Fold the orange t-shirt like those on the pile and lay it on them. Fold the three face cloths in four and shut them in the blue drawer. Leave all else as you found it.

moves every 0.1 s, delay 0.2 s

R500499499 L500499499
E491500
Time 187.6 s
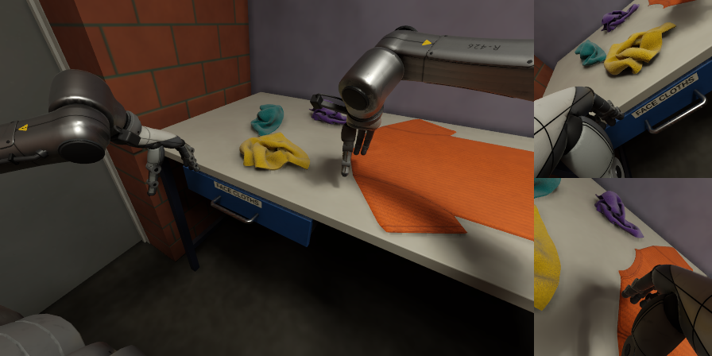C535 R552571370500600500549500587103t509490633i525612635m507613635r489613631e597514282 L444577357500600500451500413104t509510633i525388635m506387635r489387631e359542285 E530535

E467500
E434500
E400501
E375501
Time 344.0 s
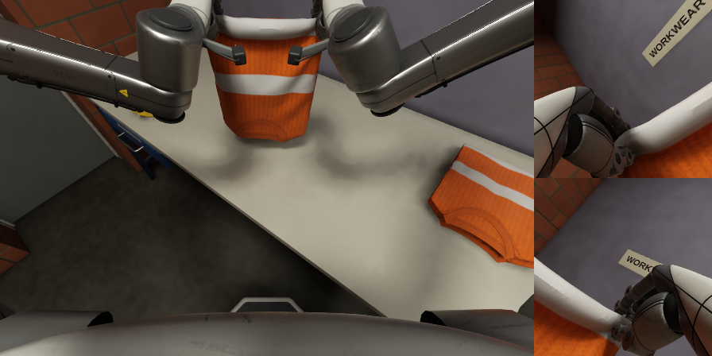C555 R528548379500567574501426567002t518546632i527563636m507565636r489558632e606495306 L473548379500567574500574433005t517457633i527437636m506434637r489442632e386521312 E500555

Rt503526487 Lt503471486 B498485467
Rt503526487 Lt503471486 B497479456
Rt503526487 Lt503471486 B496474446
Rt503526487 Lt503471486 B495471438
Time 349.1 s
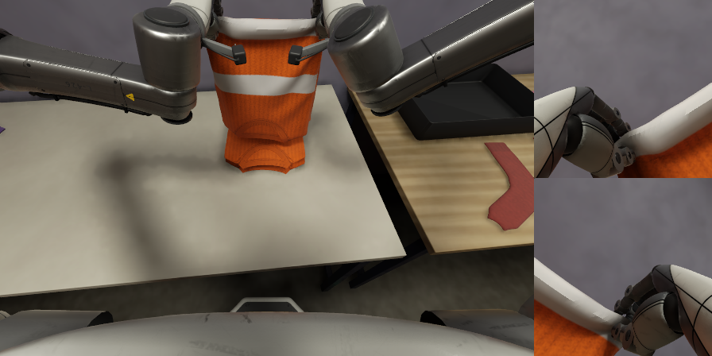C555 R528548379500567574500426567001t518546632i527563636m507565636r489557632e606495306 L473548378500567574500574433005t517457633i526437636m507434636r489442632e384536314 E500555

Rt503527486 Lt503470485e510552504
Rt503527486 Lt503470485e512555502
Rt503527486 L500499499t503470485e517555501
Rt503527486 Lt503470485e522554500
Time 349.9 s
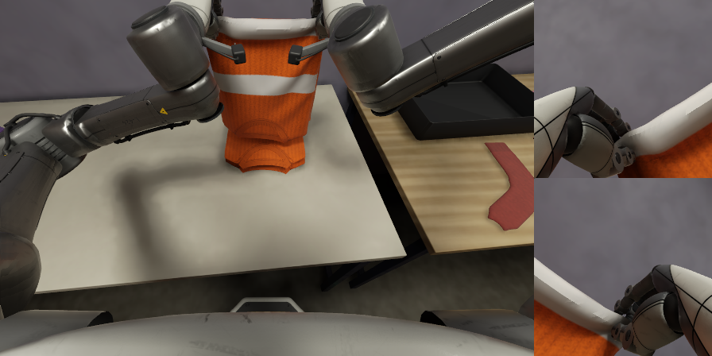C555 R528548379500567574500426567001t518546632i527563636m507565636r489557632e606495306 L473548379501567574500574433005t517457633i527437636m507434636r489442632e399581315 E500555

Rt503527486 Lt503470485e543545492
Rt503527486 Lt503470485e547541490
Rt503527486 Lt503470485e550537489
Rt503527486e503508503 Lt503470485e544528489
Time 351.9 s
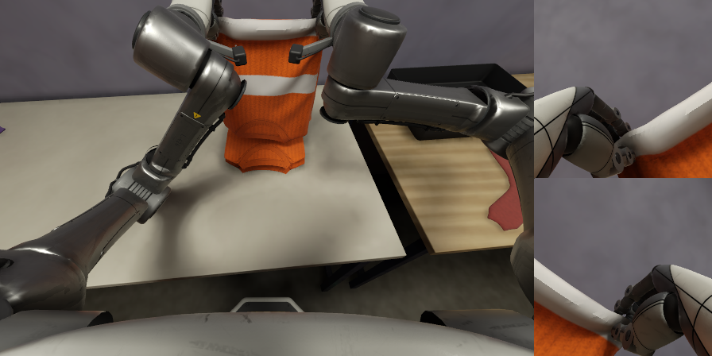C555 R528548379500568574500426568002t518546632i527563636m507565636r489557631e609568315 L473548379500567574500574433005t517457633i527437636m507434636r489442632e428607310 E500555

Rt503527486e464553496 Lt503470485
Rt503527486e460550494 Lt503470485
Rt503527486e456546492 Lt503470485
Rt503527486e452543490 Lt503470485
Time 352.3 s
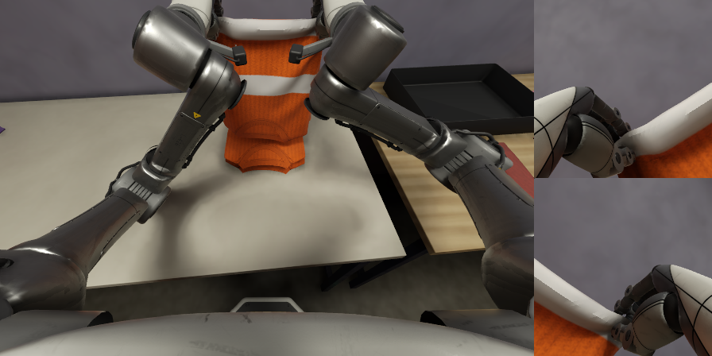C555 R528549379500567574500426567002t518546632i527563636m507565636r489557631e594590314 L473548379500567574500574433005t517457633i527437636m507434636r489442632e428607310 E500555

Rt503527486e449539489 Lt503470485
R499499497t503527486e453531489 L499499497t503470485
R499499492500501500500t503527486e471516493 L499499493499500500500t503470485
R499499486499501500500t503527486e488505498 L499499487498500500500t503470485
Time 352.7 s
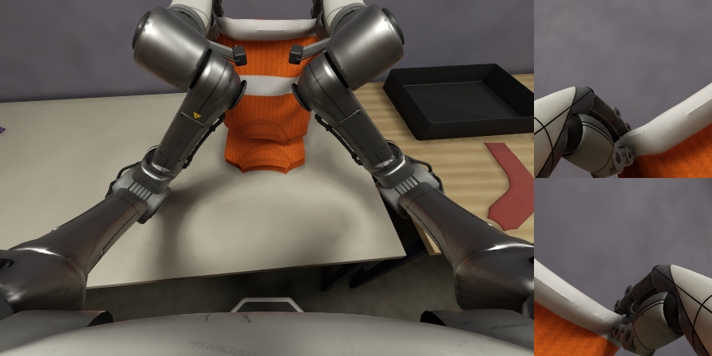C555 R528549379500567574500426567002t518546632i527563636m507565636r489557631e573606310 L473548378500567574500574433005t517457633i527437636m507434636r489442632e428607310 E500555

R499500480497500500500t503527486e494501500 L500500481497500500500t503470485
R499501477496500500500t503527486 L500501477496500500500t503470485
R499502477496500500500t503527486 L499502477495500500500t503470485
R499503478495500500500t503527486 L499503478495500500500t503470485
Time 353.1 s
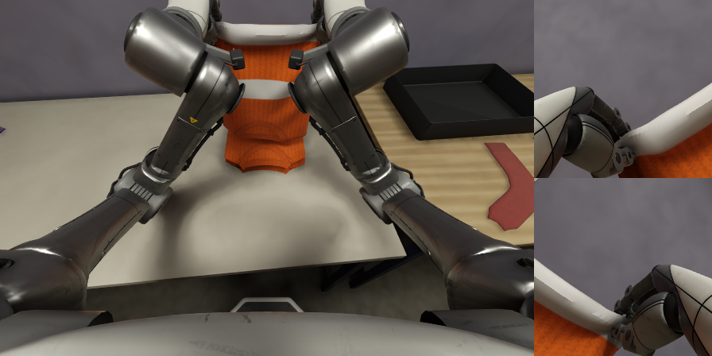C555 R527550370500571571501429571002t518546632i527563636m507565636r489557631e569608309 L472550370500570571500571430005t517457633i527437636m507434636r489442632e430607310 E500555

R499503479495500500500t503527486 L500504480495500501500t503470485
R499504480495500499500t503527486 L500504480495500501500t503470485r500501500
R500505480495500499500t503527486 L500505479495500500500t503470485
R500507479495500500500t503527486 L500507479496500500500t503470485
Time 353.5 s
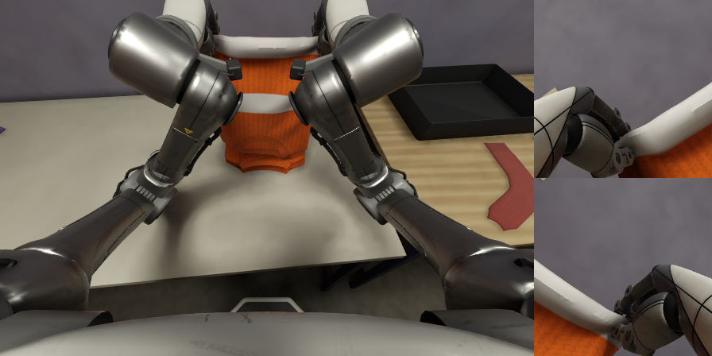C555 R527552363500575567500433575002t518546632i527563636m507565636r489557631e566608309 L472552363500575567500567425005t517457633i527438636m507435636r489443632e433608310 E500555

R500508480496501500500t503527486 L500508481496500500500t503470485
R500508483496501500500t503527486 L500509483495500500500t503470485
R499509488495500500500t503527486e481509492 L501509488495500501500t503470485e519509493
R500509493496500500500t503527486e474513488 L501509493496500501500t503470485e524512490
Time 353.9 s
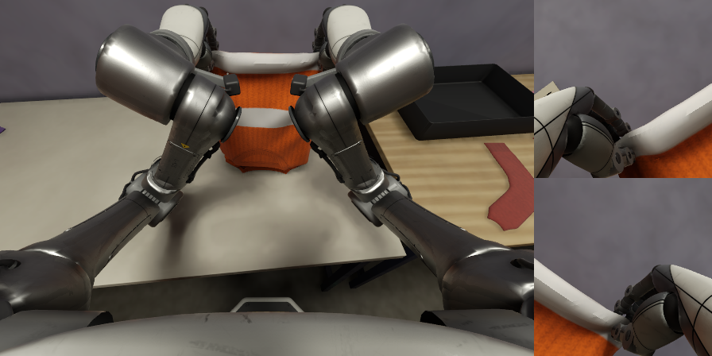C555 R527556355500578562501438578002t518546632i527563636m507565636r489557631e563609308 L472556355501578562500562422005t517457633i527438636m507435636r489443632e436609309 E500555

R500509500t503527486e489511490 L500509500t503470485e508510491
R500509506t503527486e507507494 L500509506499500500500t504470485e492507494
R500509512t503527486e512506494 L500509512t504470485e488506494
R500509516500500500500t503527486 L500508516t504470485
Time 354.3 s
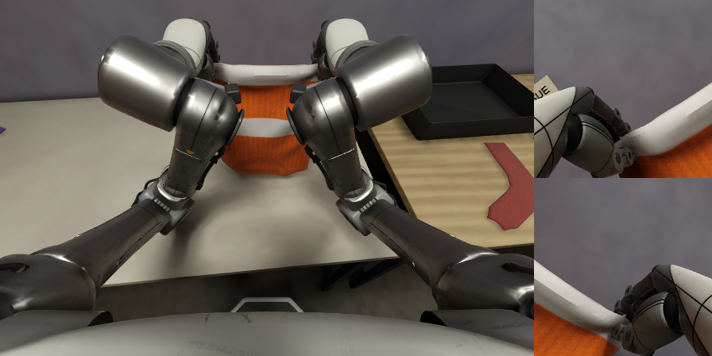C555 R527560355500581559501441581002t518546632i527563636m507565636r489557631e558614305 L472560355500581559500559419005t517457633i526438635m507435636r489443632e440613305 E500555

R500508518t503527486 L500508518t504470485
R501508517500500500500t503527486e511504495 L500508517t504470485
R501508516t503527486e519500498 L500508516t504470485e484502497
R500507515t503527486e522498500 L500507515t504470485e484500498
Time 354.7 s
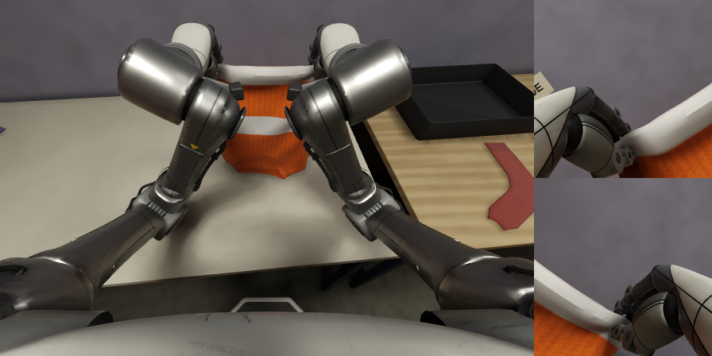C555 R527564362500581558500442581002t518546632i527563636m507565636r489557631e562616302 L472564362500581558500558419005t517457633i526438635m507435636r489443632e437616303 E500555

R500507515500500500500t503527486e515499500 L499507515500500500500t504470485
R500506515t503527486e508501498 L500507515t504470485
R500506515t503527486e505501498 L500507515t504470485
R500507514500500500500t503527486 L500506514500501500500t504470485
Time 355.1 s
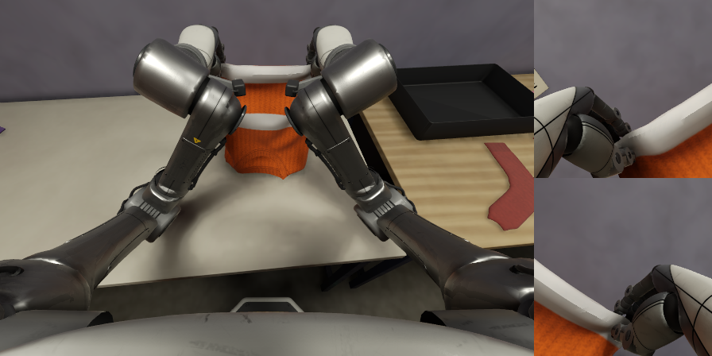C555 R527567370501581558500442581002t518546632i527563636m507565636r489557631e568615302 L472568370500582558500558418005t517457633i526438635m507435636r489443632e432616302 E500555

R500508514499500500500t503527486 L499507514t504470485
R500508515t503527486 L499508515499500500500t504470485
R500509516t503527486 L500509516t504470485
R501510517499500501500t503527486 L501509517499500500500t504470485
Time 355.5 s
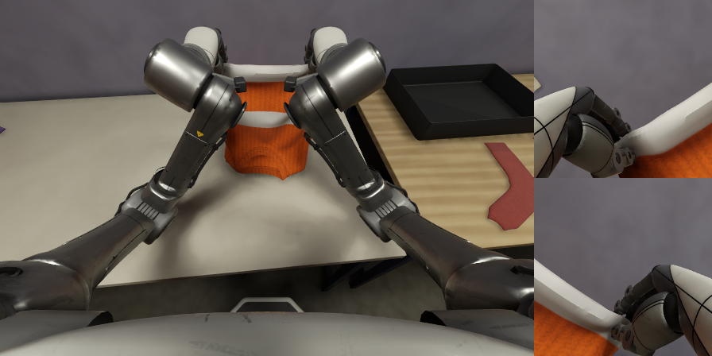C555 R527571376501582557500443582002t518546632i527563636m507565636r489557631e569616302 L472571377500582557500557418005t517457633i526438635m507435636r489443632e431616301 E500555

R501511517t503527486 L500511517t504470485
R500511517499500500500t503527486 L500511517t504470485
R500512517t503527486 L500512517499500500500t504470485
R500511515499500500500t503527486 L500511515t504470485
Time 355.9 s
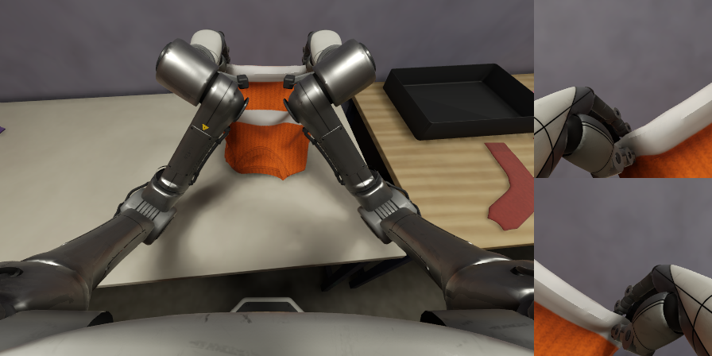C555 R527576384500583555501445583002t518546632i527563636m507565636r489557631e570616301 L472576385500583556500556417005t517457633i526438635m507435636r489443632e430617301 E500555

R500506507t503527486 L500506507t504470485
Rt503527486 Lt504470485
R500498498t503527486 Lt504470485
Rt503527486 Lt504470485
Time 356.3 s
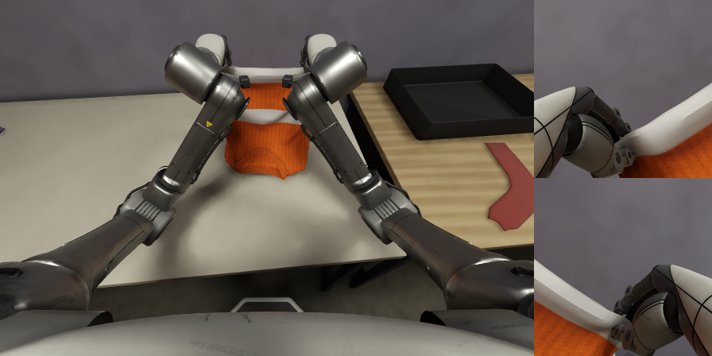C555 R527580388500584554501446584002t518546632i527563636m507565636r489557631e570616301 L472580389500584555500555416005t517457633i526438635m507435636r489443632e430617300 E500555

Rt503527486 Lt504470485
Rt503527486 Lt504470485
Rt503527486 Lt504470485
Rt503527486 L500499499t504470485
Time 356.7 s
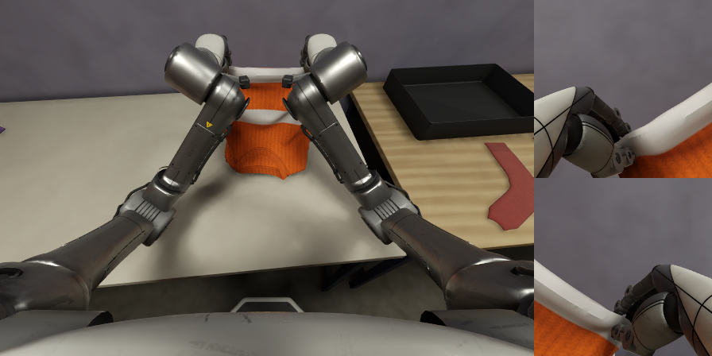C555 R527580389500584554501446584002t518546632i527563636m507565636r489557631e570616301 L472579389500584555500555416005t517457633i526438635m507435636r489443632e430617300 E500555

Rt503527486 Lt504470485
Rt503527486 Lt504470485
Rt503527486 Lt504470485
Rt503527486 Lt504470485
Rt503527486 Lt504470485
Rt503527486 Lt504470485
R500500500t503527486 L500500500t504470485
R500506507t503527486 L500505507499500500500t504470485
R500511514499500500500t503527486 L500511514t504470485
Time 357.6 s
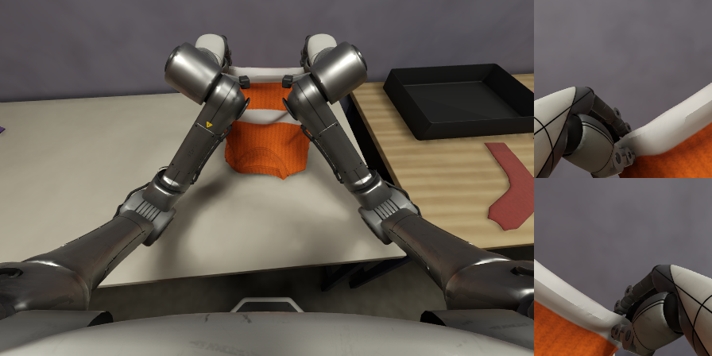C555 R527580389500584554501446584002t518546632i527563636m507565636r489557631e570616301 L472580389500584555500555416005t517457633i526438635m507435636r489443632e430617300 E500555

R500514517t503527486 L500514518499500500500t504470485
R500514517499500500500t503527486 L500514517499501500500t504469485e496498501
R500514516498500500500t503527486 L500513516499501500500t504469485e496497502
R500513516t503527486 L499513515498500500500t504469485
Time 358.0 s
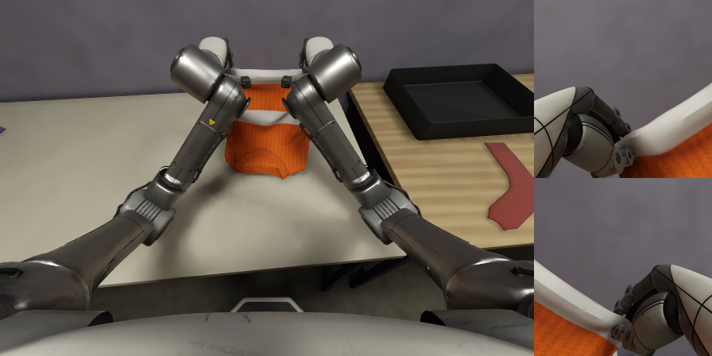C555 R527585395501585553500447585002t518546632i527563636m507565636r489557631e570616301 L472585395500585553500553415005t517457633i526438635m507435636r489443632e430617301 E500555

R500513516499500501500t503527486 L499514515t504469485
R501514515498500501500t503527486e502497503 L500514516498500499500t504469485
R500515515498500500500t503527486 L500515516t504469485
R500515515498500500500t503527486 L500514515498500500500t504469485
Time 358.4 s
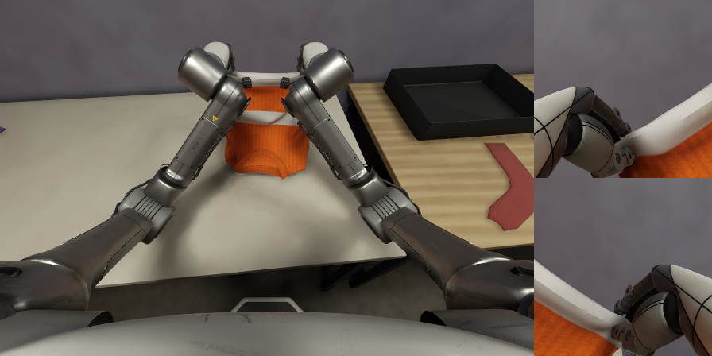C555 R527592403500587550501450587002t518546632i527563636m507565636r489557631e570615302 L472592403500587550500550413005t517457634i526438635m507435636r489443632e430616302 E500555

R500515515498500500500t503527486 L500515515t504469485
R501515515t503527486 L500515515498500500500t504469485
R500515515499500500500t503527486 L500515514t504469485
R500514514498500500500t503527486 L500514514498501500500t504469485
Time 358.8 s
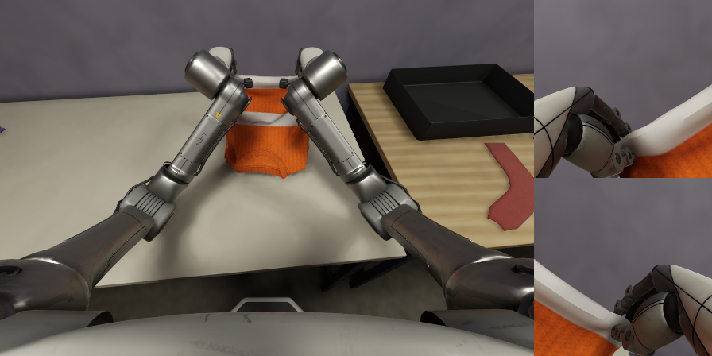C555 R527599409500588547501453588002t518546632i527563636m507565636r489557631e569614303 L472599410500588548500548412005t517457634i526438635m507435636r489443632e431615303 E500555

R500514514498500500500t503527486 L500515514t504469485
R500515514498500500500t503527486 L499515514498500500500t504469485m499513495
R500515513498500500500t503527486 L500515513498500500500t504469485
R500514513498500500500t503527486 L500514513498500500500t504469485
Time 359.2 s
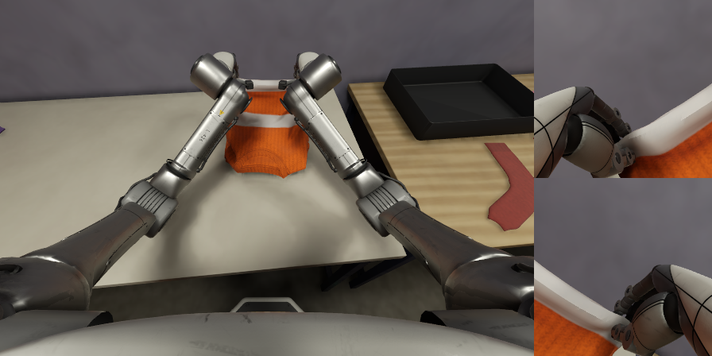C555 R527606416500589545500455589002t518546632i527563636m507565636r489556631e568613305 L472606416500589545499545411005t517457634i526438635m507435636r489443632e433613304 E500555

R500514513498500501500t503527486 L500514513497500500500t504469485e501491508
R500515513497500501500t503527486 L500514513497500500500t504469485r500501499e498488510
R500515513497500500500t503527486 L499515513497500500500t504469485e498488510
R500514513497500500500t503527486e502487511 L500515513497500500500t504469485e499488511
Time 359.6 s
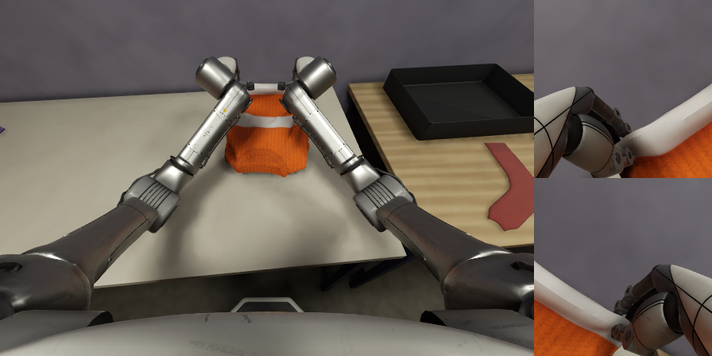C555 R527613422500591541501459591002t518546632i527563636m507565636r489556631e566610307 L472613423500591541500541409005t517458634i526438635m506435636r489443632e433610307 E500555

R501515512497500500500t503527486e506485513 L500515512497500500500t504469485e502489510
R502514512497500500500t503527486e501486511 L500514512497500500500t504469485
R501514511497500500500t503527486e494488510 L500513511497500500500t504469485
R500513511497500500500t503528486 L500513511497500500500t504468485
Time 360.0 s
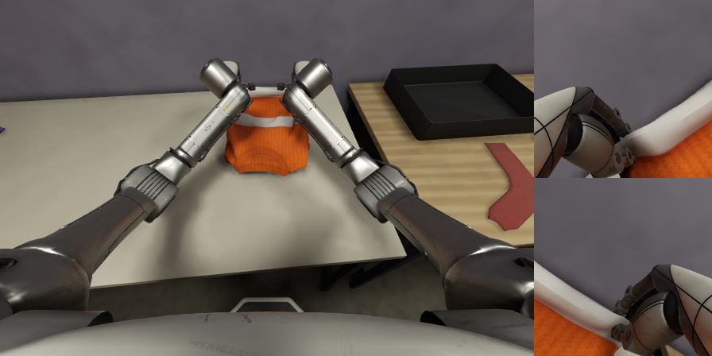C555 R527620428500593536500464593002t518546632i527563636m507565636r489556631e567605311 L472620428500593536500536407005t517458634i526439635m506436636r489444631e434605311 E500555

R499512510497500500500t503528486 L500512510497500500500t504468485
R499511509497500500500t503528486 L500512510497500500500t504468485i495519492
R500511509497500500500t503528486i494480491 L500510509497501499500t504468484
R501511509496500500500t503528486 L499510508497500500500t504468485i496520492
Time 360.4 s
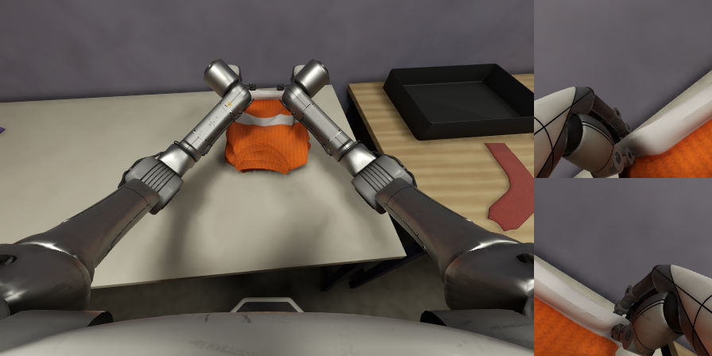C555 R527627434500595531500469595002t518545633i527563636m507565636r489556631e563601314 L472627434500595531500531405005t517458634i525438635m506436636r489444631e438601314 E500555

R500509508496500500500t503528486 L500509508497500500500t504468485
R500509507497500500500t503528486i499479491 L500510508496500500500t504468484
R500508507497500500500t503528486m499488495 L500508507496500500500t504467484m499512495r500501500
R500507507497500500500t503528486 L500507506497500500500t504467484
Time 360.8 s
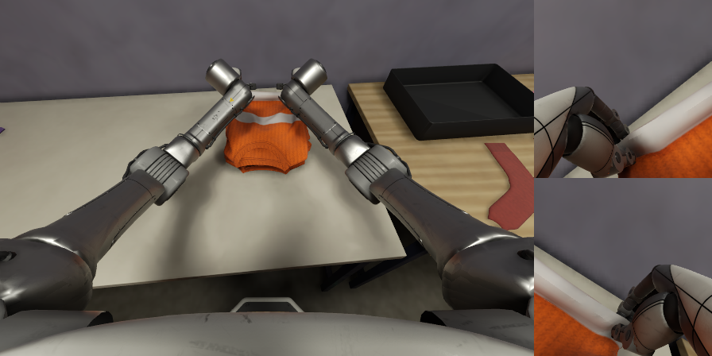C555 R527631437500597526500474597002t518546633i522564636m507563636r489556631e559596318 L472631438500597526500526403005t517458634i524439636m506437636r489444631e442596318 E500555

R500505504497500500500t503528486 L500505504498500500500t504467484i497520491
R500503502t503528486 L500503502498500500500t504467484
R500501500t503528486 Lt504467484
Rt503528486 Lt504467484
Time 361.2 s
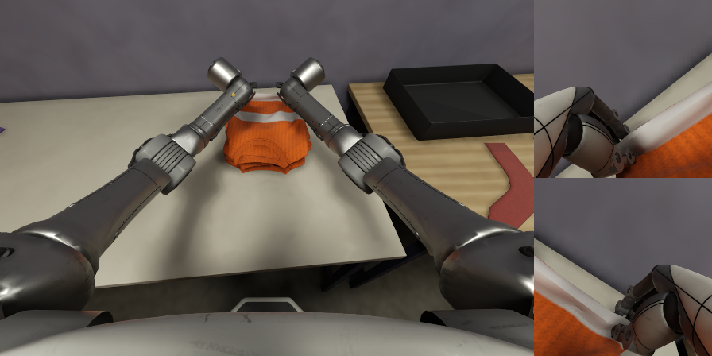C555 R527635440500598521500479598001t518546633i526563636m507564636r489556631e554592320 L472635441500598521500521402004t517459634i521439636m505438636r489445631e446592320 E500555

Rt503528486 Lt504467484
Rt503528486 Lt504467484
Rt503528486 L499500499t504467484
Rt503526487i496481492 Lt504469486i501520492
R500499500t501515494i497487495m499491496r500502500 L500499500t502480492i502513495m501507497r500497501
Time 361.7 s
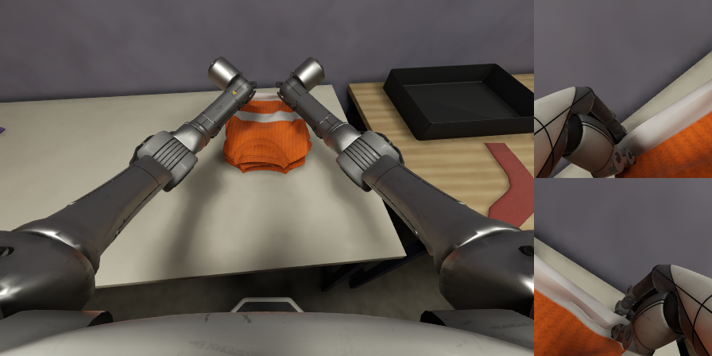C555 R527635441500598521500479598001t518546633i526563636m507564636r489556631e554591320 L472635441500598521500521402004t517459634i520439636m505438636r489445631e446591321 E500555

R500498501t499499500i498497499m500498498r500507500 L500498500t500497498i503503498m501501499r500493501
Rt499492502i498501500m500500499r500508500 L500498500501500500500t499504500i502498500m501499500r500491500
R501498500501500500500t499492502 L500498500i502499500r500494500
R501497500t498491501i499503499m500502499r500505500 L500498500501500500500t499504500i501496500m500497499r500494500
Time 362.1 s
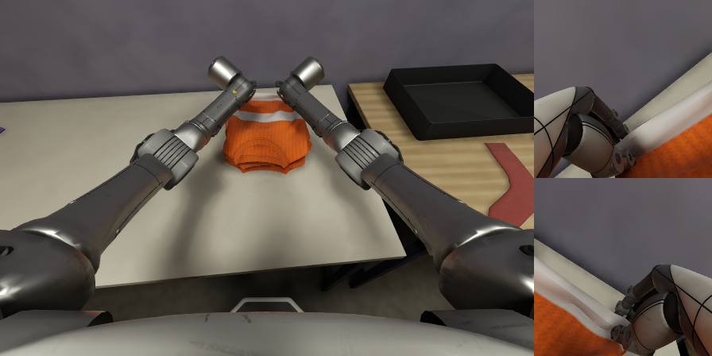C555 R527635441500598521500479598005t517542633i525563636m507564636r489562631e553590321 L472635442500598521500521402008t517462634i524438635m506436636r489439632e447590321 E500555

R500497500r500502500 L500497500m500498499r500497500
R500497500501500500500t499492500i500504500m500504500r500504500 L500497500501500500500t499505499i500494499m500495499r500495500
R500497500t499495500i501502501m500502501r500502500 L500497500t500503500i500498500m500498500r500498500
R500498500t499494500i501504501m500504501r500505500 L499497500t499506500i500496500m500496500r500496500
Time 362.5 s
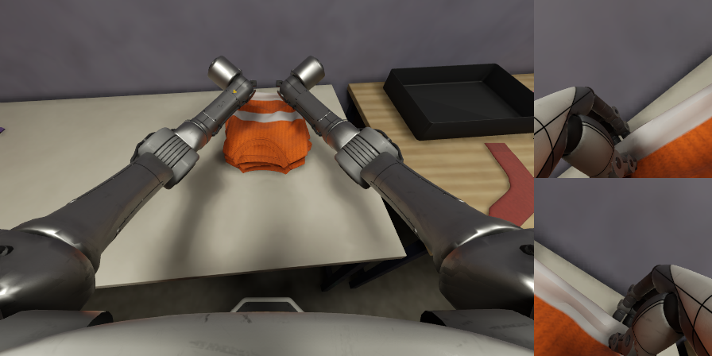C555 R527634442500598522500478598017t516533634i524567635m507566635r489567631e553590321 L472634443500598522500522402017t516466634i525433635m506433635r489433631e447590321 E500555

R500498500501500500500t500497500i500503500m500503500 L500497500501500500500t499505500r500497500
R500497500t499495500i500505500m500506500r500506500 L500497500t499507500i500495500m500495500r500495500
R501497500t500498500i500502500m500502500r500502500 L500498500t499504500i500497500m500497500
R500497500t499495500i500504500m500504500r500504500 L500498500501500500500t499506499i500495500m500495500r500495500
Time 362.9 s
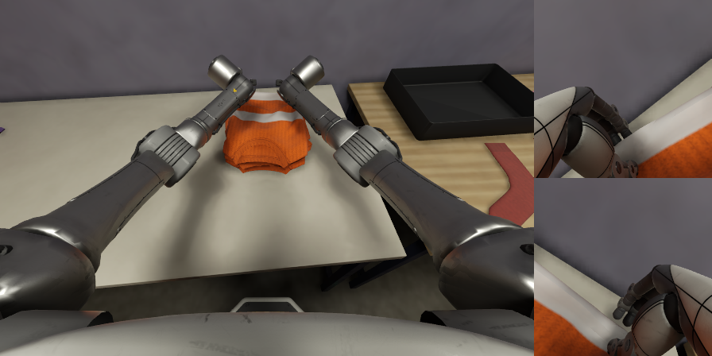C555 R527634444500597523500477597029t515527634i525572636m507572635r489573631e552589322 L472634444500597523500523403030t515474634i525428635m506428635r489427631e448588322 E500555

R500498499501500500500t500499500i500502500m500502500r500502500 L500498499t499504500
R500497499t500497500i500505500m500505500r500505500 L500497499t499506500i500495500m500495500r500495500
R501497500501500500500t500501500i500502500m500502500r500502500 L500497500501500500500
R500496501t500497500i500505500m500504500r500504500 L500496501t499504500i500497500m500497500r500497500
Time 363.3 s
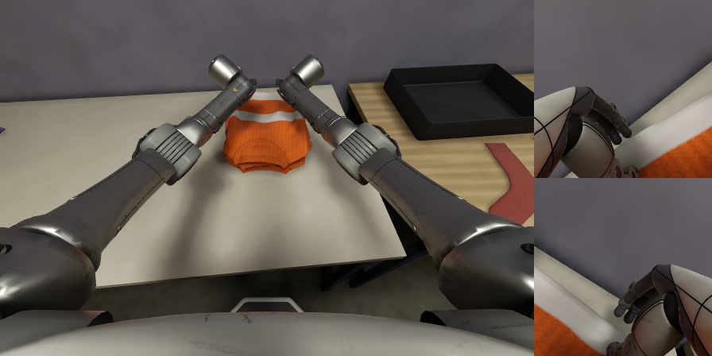C555 R528634444500597524500476597034t514525634i525575636m507575636r489576631e551588322 L472633445500597524500524403039t514478634i525423635m506423635r489423631e449587322 E500555

R500495502502500500500t500499500i500502500m500502500r500501500 L500495501502500500500t500502500i500497500m500497500r500497500
R500493502t499496500i500504500m500504500r500504500 L500493502502500500500
R500493502502500500500t500499500i500501500m500501500r500501500 L500493503502500500500i500497500m500497500r500497500
R500491502503500500500t499496500i500504500m500504500r500504500 L500490502503500500500
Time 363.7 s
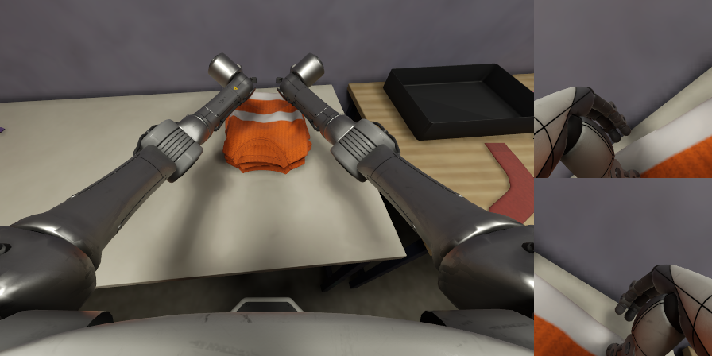C555 R528632446500597526501474597040t514523634i525579636m507579636r489579631e550585323 L472632447500597526500526403046t513482634i525419635m507419635r489419632e450585323 E500555

R500489500503500500500t500499500i500501500m500501500r500501500 L500489500503500500500i500498500m500498500r500497500
R500488498503500500500t499496500i500503500m500503500r500503500 L499488498503500500500
R500486496r500502500 L500486496r500499500
R501484495502500500500t500498500 L500484495502500500500
